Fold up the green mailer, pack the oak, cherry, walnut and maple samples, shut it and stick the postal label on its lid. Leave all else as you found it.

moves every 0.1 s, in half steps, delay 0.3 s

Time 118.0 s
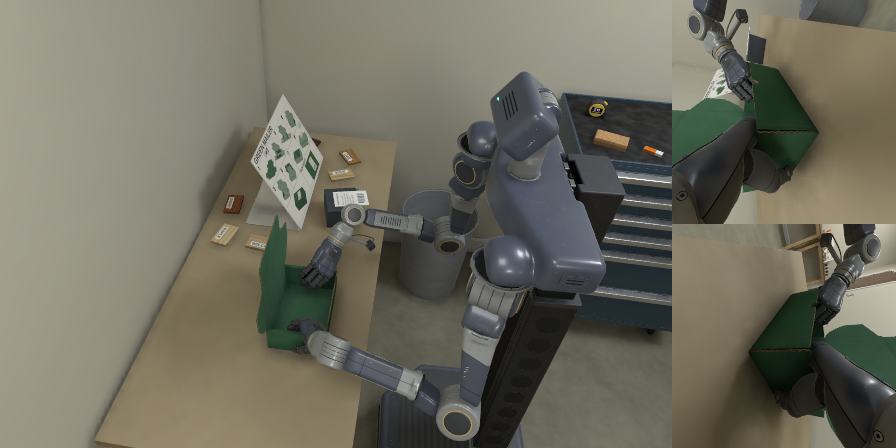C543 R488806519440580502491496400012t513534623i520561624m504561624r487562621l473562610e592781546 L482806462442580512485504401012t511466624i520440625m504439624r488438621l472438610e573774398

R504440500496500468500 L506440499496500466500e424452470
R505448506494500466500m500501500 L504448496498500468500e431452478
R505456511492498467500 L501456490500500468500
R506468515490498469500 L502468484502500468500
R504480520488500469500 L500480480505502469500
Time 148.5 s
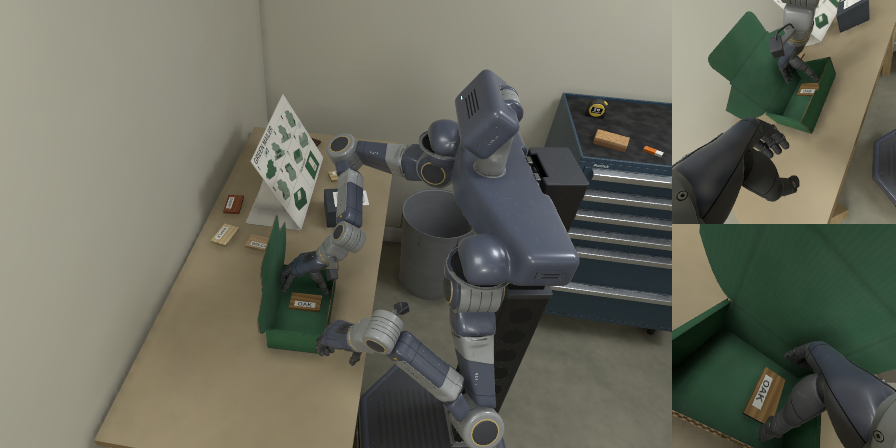C543 R485791500500600500401500513096t515488623i521605624m504607625r487606622l473602604e513729574 L511774435500600500571500430042t515482625i521425625m504425625r488425621l472423609e581772391

R523428580500508500500e548454568
R509440598500510500500
R481460600500510498500
R448480595500508498500e576480559
R421496585502506500500e556488541
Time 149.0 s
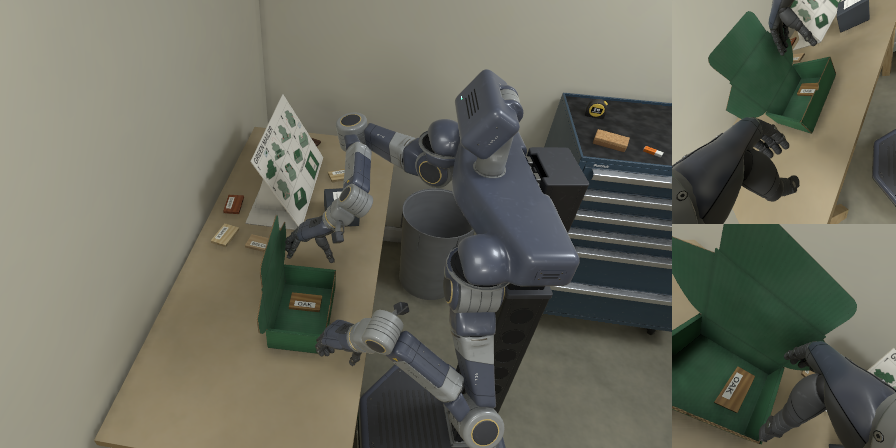C543 R489769514499600500402499518096t515488623i521605624m504606626r487606622l473602604e519718586 L511774435500600500571500430042t515482625i521425625m504425625r488425621l472423609e581772392

R409504577502506500500e532498521
R406508571500506500500e515500509
R406510569500506502500e504500504
R406512569500506502500e494502497
R406516567500504502500e485510489
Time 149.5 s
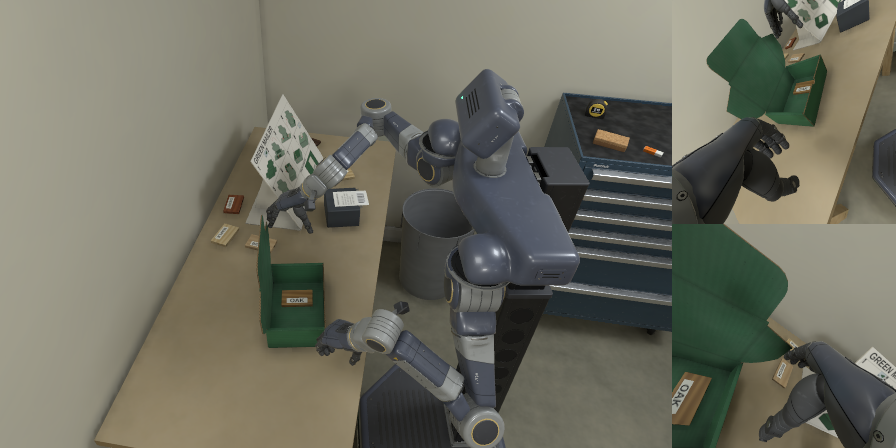C543 R471766538501600500403501524096t515488623i521605624m504606626r487606622l473602604e536714600 L511774435500600500571500430042t515482625i521425625m504425625r488425621l472423609e581772392

R403520565500506502500e476514484
R403528561500506502500e464514475
R403536557500506502500e457518468
R404544553500508502500e454524460
R406550549502508502500e445530447
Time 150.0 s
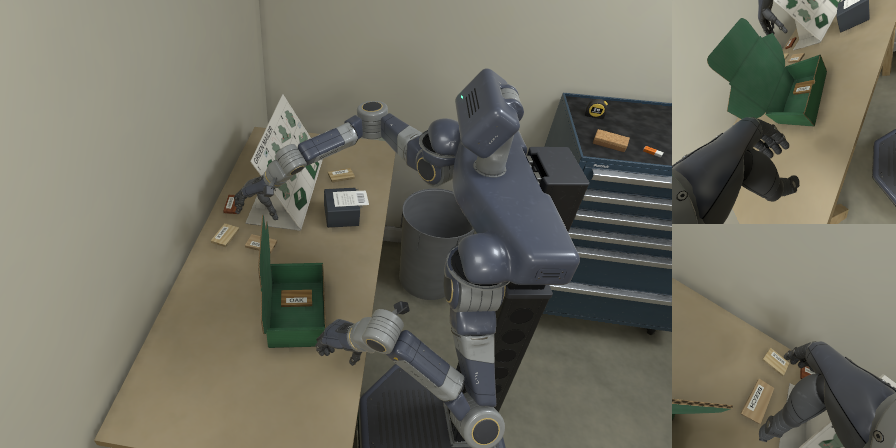C543 R444771557501600500404501529096t515488623i521605624m504606626r487606622l473602604e533715598 L511774435500600500571500430042t515482625i521425625m504425625r488425621l472423609e581771392

R410556544502508502500e438528435
R431546532
R469522513
R496504498
hold
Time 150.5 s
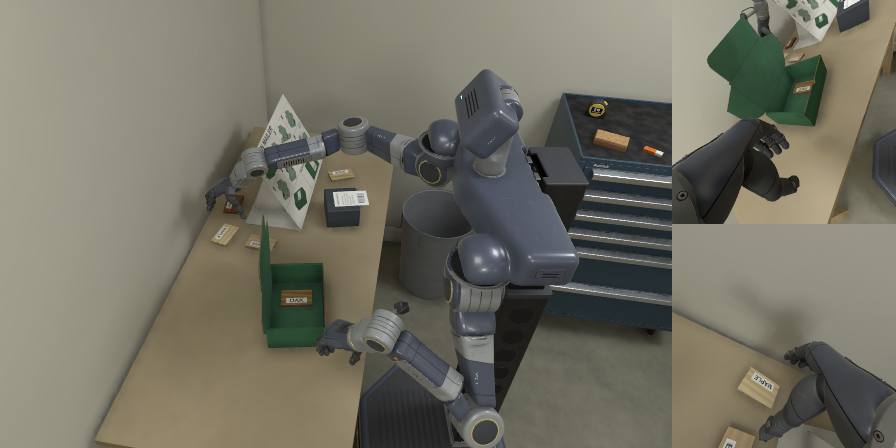C543 R419784571501600500407501536096t515488623i521605624m504606626r487606622l473602604e520721586 L511774435500600500571500430042t515482625i521425625m504425625r488425621l472423609e581772392

R502498498500502502500
R502500498 L502500500
hold
hold
hold
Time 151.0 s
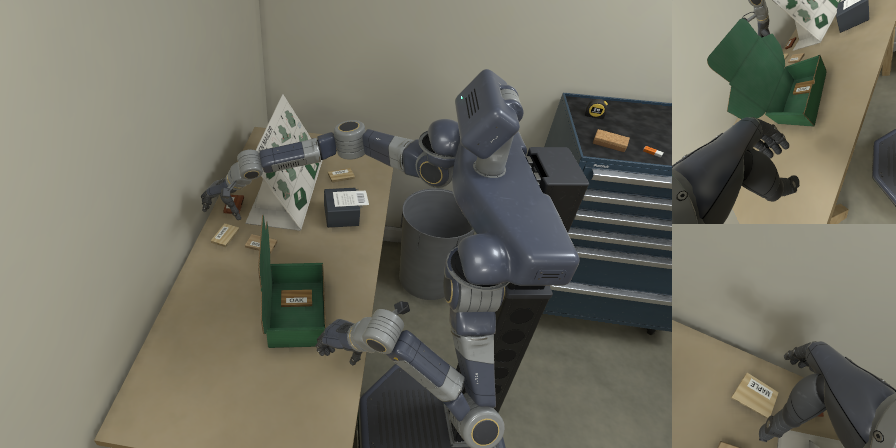C543 R416785572500600500407500536096t515488623i521605624m504606626r487606622l473602604e517722583 L511774435500600500571500430042t515482625i521425625m504425625r488425621l472423609e581772392

hold
R502496498 L504500498
R502496498
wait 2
R502532498t500509502i500496501m500496500r500496500l499495502
R502566496i500489501m500488500r500488500
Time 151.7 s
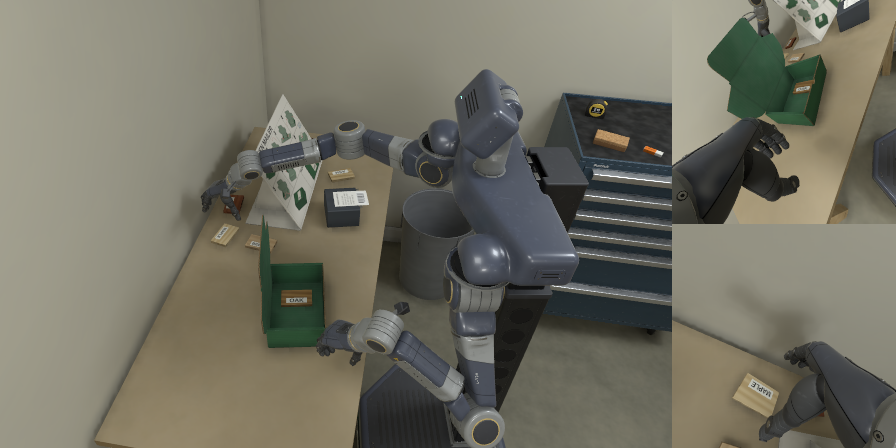C543 R416785572500600500407500536096t515488623i521605624m504606626r487606622l473602604e517722582 L511774435500600500571500430042t515482625i521425625m504425625r488425621l472423609e582772392

R504578496t500508501l499495502
R502568498t500505500i500496500m500496500r500495500
R502556500i500499499m500498499r500498500
R504544498m500499500e492516481
R504532500t500506501i500496500m500497500
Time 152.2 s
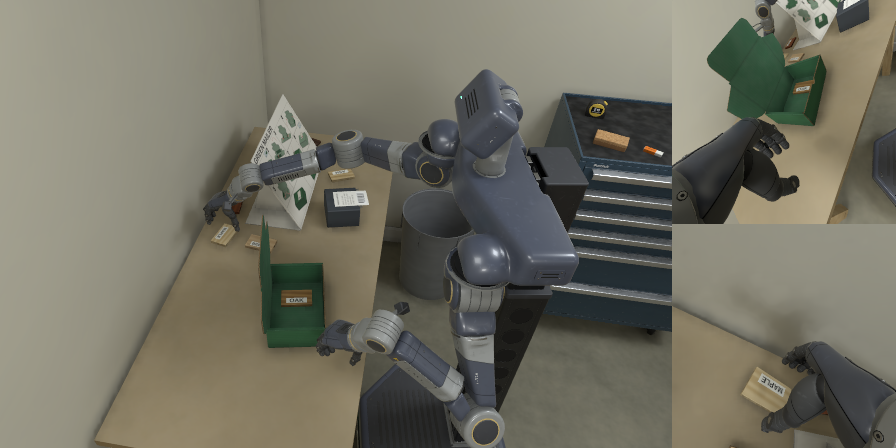C543 R416799571500600500407500536083t515497625i521594626m504595626r487595622l473593608e516728579 L511774435500600500571500430042t515482625i521425625m504425625r488425621l472423609e582772392

R502522500t500502500i499500500m500499500
R502512500t500500499i500501500
Rt500498499
hold
hold
